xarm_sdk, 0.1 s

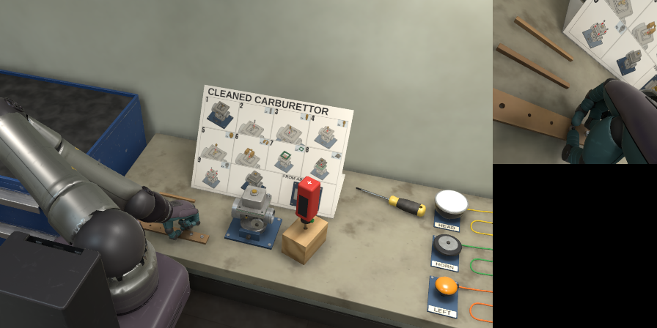R 445 63 7, -1 -16 -99, 96 -26 3, 1, tips 17 32 107, 19 54 108, 7 44 74, -10 40 66, -22 39 59. Base. Camera -445 -399 1097, 72 23 -65, 30 -95 0
arm.set_servo_cartesian([444.8, 62.6, 7.2, 178.2, 9.2, 74.4])
arm.set_gripper_position(9)
arm.move_thumb(17.3, 32.5, 106.8)
arm.move_index(18.8, 53.5, 108.2)
arm.move_middle(6.7, 43.6, 73.6)
arm.move_ring(-10.0, 40.0, 66.0)
arm.move_little(-21.5, 38.8, 59.4)
base.move(0.0, 0.0, 0.0)

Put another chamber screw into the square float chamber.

arm.set_servo_cartesian([444.4, 62.7, 6.7, 178.3, 9.2, 74.4])
arm.set_gripper_position(0)
arm.move_thumb(17.8, 36.7, 104.8)
arm.move_index(19.3, 52.2, 106.2)
arm.move_middle(6.7, 43.6, 72.2)
arm.move_ring(-10.0, 40.0, 64.0)
arm.move_little(-20.9, 38.8, 57.9)
base.move(0.1, 0.0, 0.0)
